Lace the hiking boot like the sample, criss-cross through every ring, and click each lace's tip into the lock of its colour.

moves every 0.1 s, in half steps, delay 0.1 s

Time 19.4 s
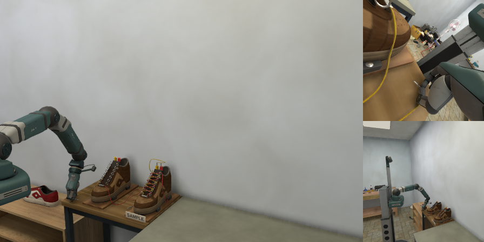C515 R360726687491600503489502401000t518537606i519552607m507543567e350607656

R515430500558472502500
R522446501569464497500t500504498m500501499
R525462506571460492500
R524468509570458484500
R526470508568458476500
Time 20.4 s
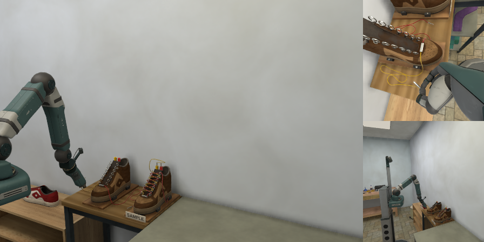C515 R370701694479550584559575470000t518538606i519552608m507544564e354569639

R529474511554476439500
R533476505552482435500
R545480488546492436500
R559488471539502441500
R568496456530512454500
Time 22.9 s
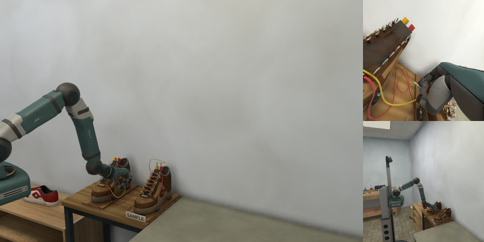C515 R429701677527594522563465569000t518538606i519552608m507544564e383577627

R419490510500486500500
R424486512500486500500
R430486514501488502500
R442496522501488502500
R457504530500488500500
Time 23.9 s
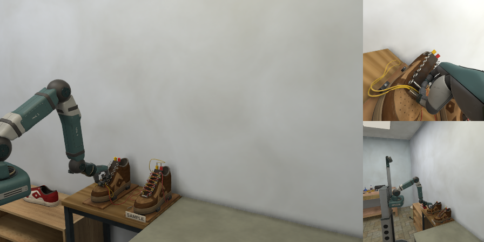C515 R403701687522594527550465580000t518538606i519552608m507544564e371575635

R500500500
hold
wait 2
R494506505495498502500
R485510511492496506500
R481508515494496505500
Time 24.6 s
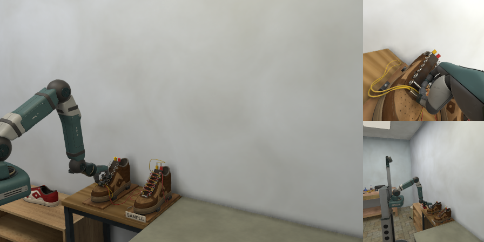C515 R403702688521594526549467580000t518538606i519552608m507544564e371575635

R481504515496494502500
R486500508
hold
hold
hold
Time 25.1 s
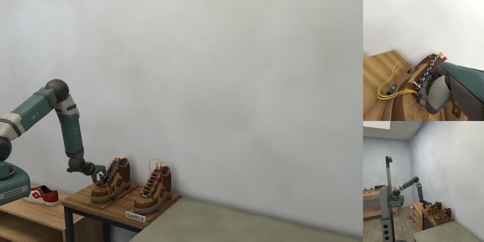C515 R399703690519595523547470583000t518538606i519552608m507544564e369575636

Rt500502499i500498499
Rt500499500i500499500
Rt500498500i500502500
Rt500495500i499505500
Ri499508500m500500502
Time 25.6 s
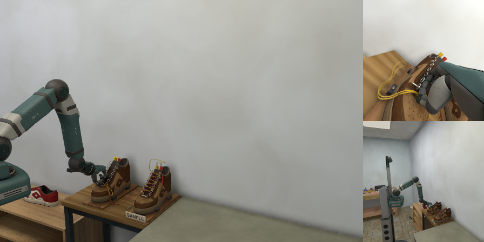C515 R399703690519595523547470583000t517537606i519552608m507544564e369575636

Rt500498500
Rm500500506
Rt500500501m499500506
Rm499500506
Rt500499501m500499504
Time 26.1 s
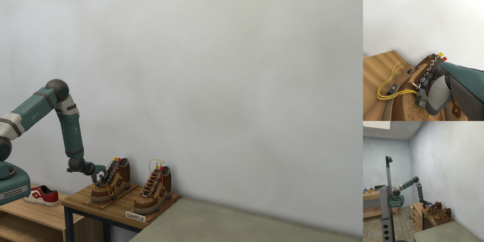C515 R399703690519595523547470583003t517534606i518560608m507544569e369575636

R499500498m500500503
R498500496
R498500496
Rm500500501
hold
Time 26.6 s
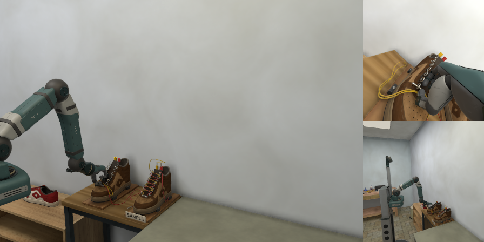C515 R399703690519595523547470583004t517534607i518560608m506544574e369574636

Rt501499500
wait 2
R494482496499498498500t500499500
R487468495499492492500
R477476502494480481500
R470496511489472472500t500501500
R473512514489472472500
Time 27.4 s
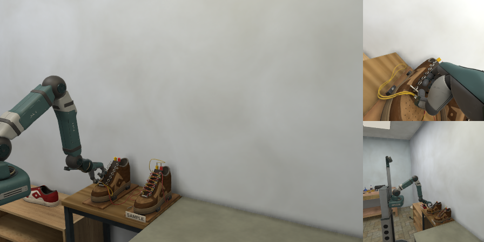C515 R396698689524594523539469587005t518532607i518560608m506543574e366571635

R481522515491476475500
R494526511495488485500
R506528508
R507518506
hold
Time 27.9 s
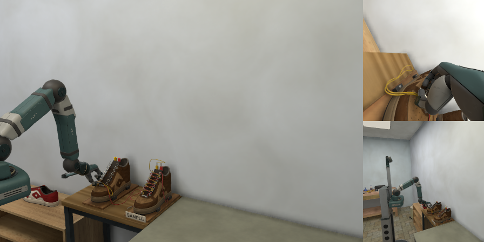C515 R394703693537590522519470593004t518533607i518560608m506543574e365576639

Rt499500500
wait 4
Rt500504500i501495500
hold
Rt500504500i501495500
Ri500495500
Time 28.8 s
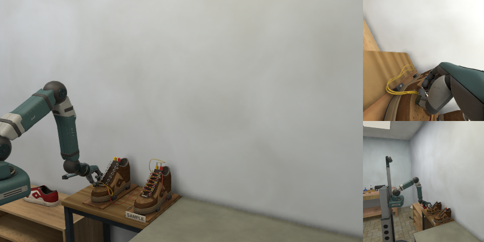C515 R394704693537590522518470593000t518536606i519557608m506543574e366577640

Rt500502500i500495500
Ri500495500
Rt500500499i500498499
Rt500503498i501496497m500500498
Rt500504498i501495497m500500497
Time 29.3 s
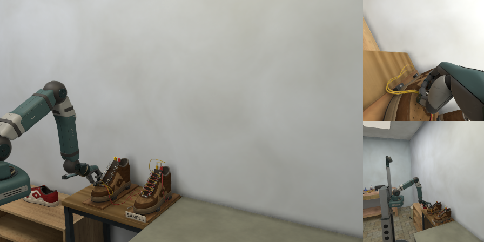C515 R394704693537590522518470593000t518538607i519552609m506543574e366577640

Rm500500497
Rm500500497
Rm500500497
Ri501496498m500500497
R491500504500498500500t500503498i501497498m500500497
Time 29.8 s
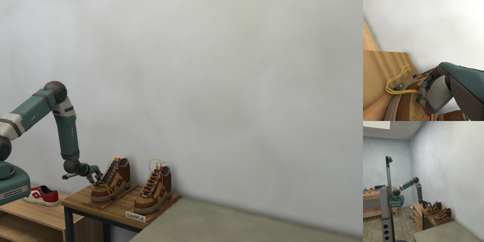C515 R394704693537590522519470593000t518538607i519552608m506544570e366577640

R475496513500494500500
R465484520505496506500m500500499
R463464525516504515500m500500501
R470442527528516527500
R482424523539526537500
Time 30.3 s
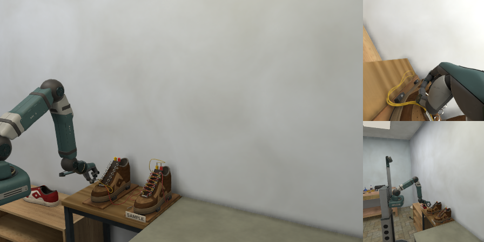C515 R388700697532591527520466592000t518537607i520551608m506544567e362575640

R492416521545530546500
R494416520548530548500i500497498
R496418520548526548500t500504498m500500499
R496418520548524548500i500496498m500500498
R496412520547520551500i501496498
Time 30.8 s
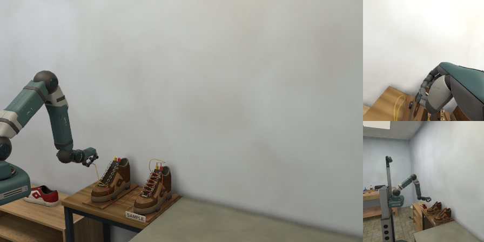C515 R384678704506581558558450564000t518537607i519551608m506544568e358565635

R496406520548518553500m500501498
R499394518543514551500
R503378516536512545500t500505498
R506364513527510540500
R508360507520508535500
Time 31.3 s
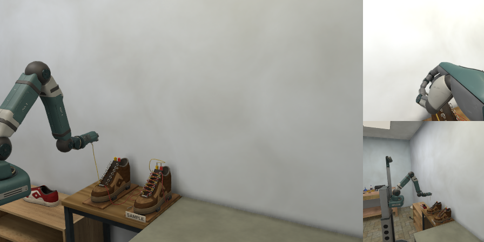C515 R383649710486550585587464535000t518537607i520551608m506545565e353553625

R511360504516508530500
R511360506515506528500
R511358506512506527500
R511358506513506529500
R511358506515506528500
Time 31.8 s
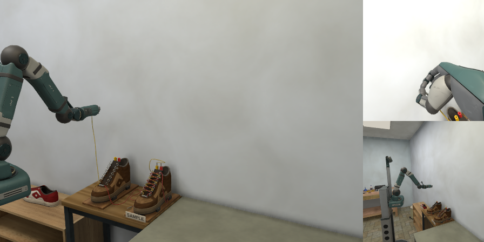C515 R385611712480531593596487525000t518537607i520551608m506545565e342537601

R512358508514506527500
R510358507513506523500
R508358503511504519500
R505356502509502511500
R503356501506502504500
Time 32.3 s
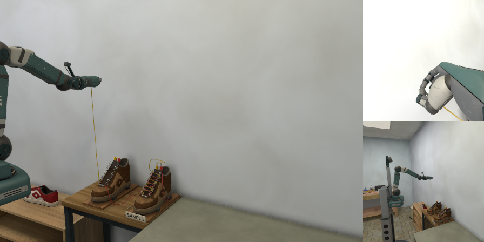C515 R387572714480515597598507519000t518537607i520551608m506545565e334532583

R501356502506500499500
R500356500505500498500
R502358499505500498500
R502358499505500498500
R501356502505500498500
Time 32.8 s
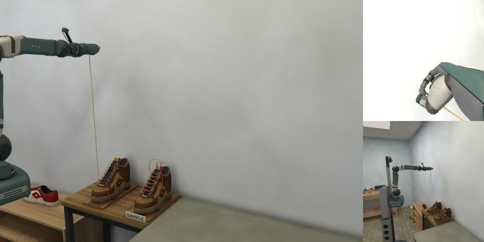C515 R387529714480509598598507519000t518537607i520551608m506545565e331532578

R501356502505500498500
R500368500505500498500
R502386499505500498500
R502406499
R500422500
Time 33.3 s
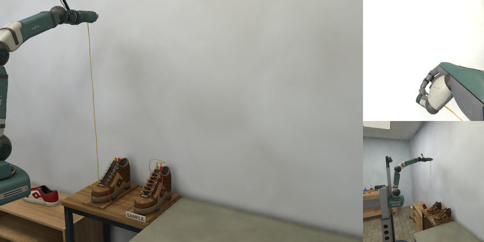C515 R387496714480507598598505520000t518537607i520551608m506545565e335533585

R500446500
R500476500
Rt500504498m500500499
Rt500503498i500497498m500499500
Rm500499501
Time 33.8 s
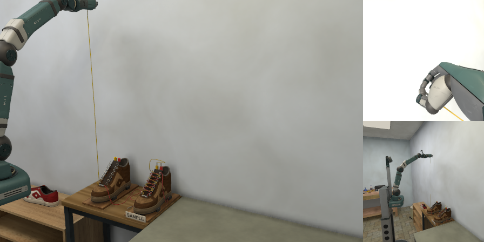C515 R387485714480506598598504520000t518537607i520551608m506545565e338534591

Rm500499502
Rm500500502
hold
hold
R505558506498500501500
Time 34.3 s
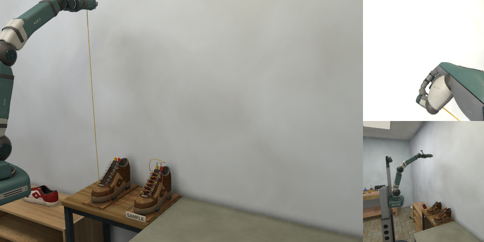C515 R387485714480506598598504520000t518537607i519551608m507544567e338534591

R508616514
R509640516498500501500
R509642516496500502500
R510644517495500502500m500500501
R508644518t501504498
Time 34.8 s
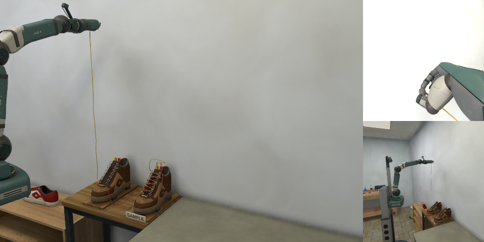C515 R389512717480507598598505520000t518537607i519551608m507544567e334532583

R508642518496500500500i501496498m500500499
R509642516494500501500t501505498
R507642510490500498500m500500498
R502640505487498495500
R499638503486498493500t500505497m500500498
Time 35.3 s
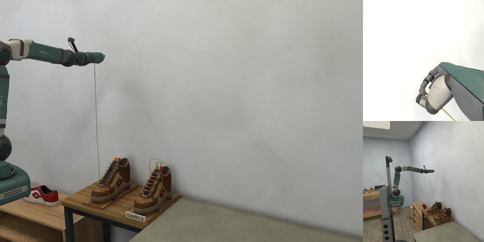C515 R391551722480512597598506519000t518537607i520551608m507544566e335533586

R499640503483498492500
R499640503482496490500
R500640500482496490500
R500640500482496490500
R498640501482496490500
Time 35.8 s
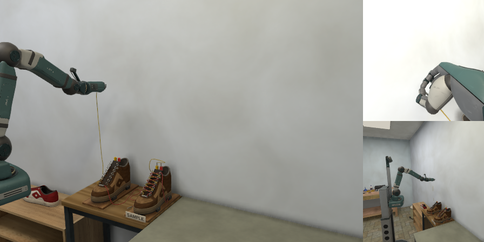C515 R391589722479527594598501521000t518537607i520551608m507544564e340535596

R498638501483496492500
R498638501483496492500
R498640501482494489500
R496638500478492486500
R488632499469486479500
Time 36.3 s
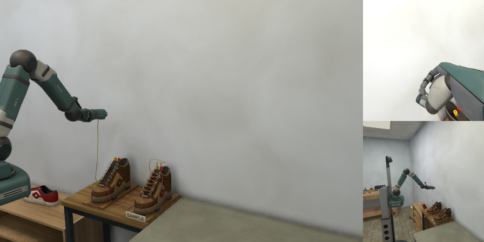C515 R390628722479544587597496526000t518537607i520551608m507544564e348544613

R480622496459478472500
R475612494452472467500
R473602494449466466500
R472596497449462466500
R472596495452458467500
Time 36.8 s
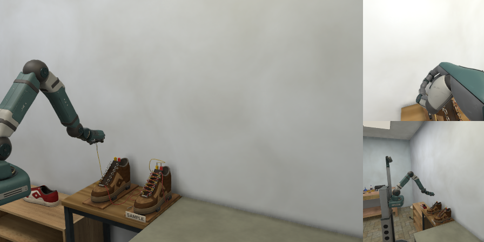C515 R385662720479578559586486550000t518537607i520551608m507544564e353554627

R470598492455454468500
R467600486456454471500
R466600474463458475500
R466600458471464480500
R467592442483474486500t500503498i500497498m500500501
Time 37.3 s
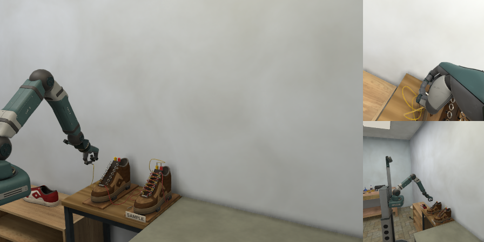C515 R377689715489598515554493584000t518537607i520551608m507544564e354566637

R469584435489482490500m500500502
R469580431492486493500
R471580430492488493500m500500502
R475576439493488494500m500500502
R478570451496490495500
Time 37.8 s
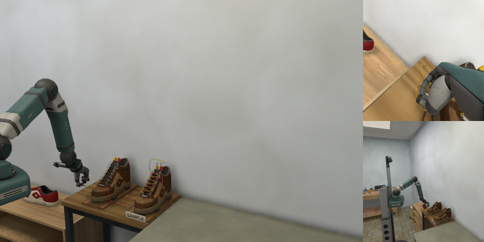C515 R370713697498600502538499593000t518537607i519551608m507544566e355576644

R487556471497494497500
R495538489
R499520498
hold
hold
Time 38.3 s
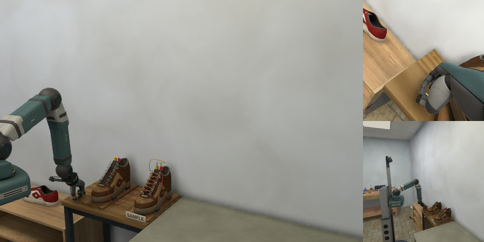C515 R367726690500600500533500594000t518537607i519551608m507544568e356586649

hold
Rt500503499i500498499
Rt500501500i500499500
Rt500499500i500501500
Rt500496500i500503500
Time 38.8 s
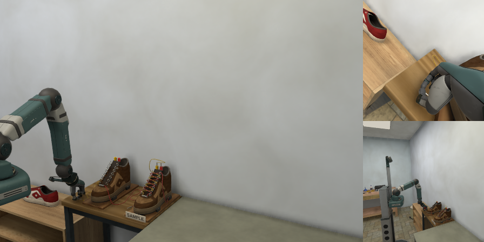C515 R367726690500600500533500594000t517537607i519551608m507544568e356586649

Rt500494500i499506500
Ri499509500m500500502
Rt500499500i498509500
Ri499506500m500500502
Ri500502500m500500502
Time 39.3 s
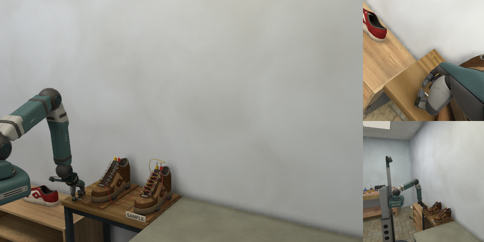C515 R367726690500600500533500594005t517532607i518561608m507544569e356586649

Ri500499500m500500502
R502500499m500500502
R507500497500502500500m499499503
R513498494500504500500m499500502
R516498493500504500500m500500502
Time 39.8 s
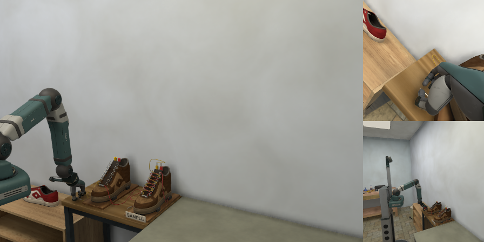C515 R367726690500600500534500594004t517533607i518561608m507543572e356586648

R519500494500504500500
R519502494500504500500
R517504494500504500500
R511502495
R505502498500502500500
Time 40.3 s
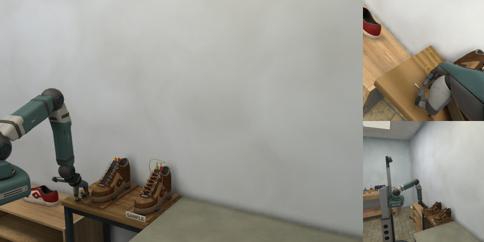C515 R372726688500600500537500593004t517533607i518560607m507543574e359586647

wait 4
Ri500501501
hold
hold
Rt500505500i500496501
hold
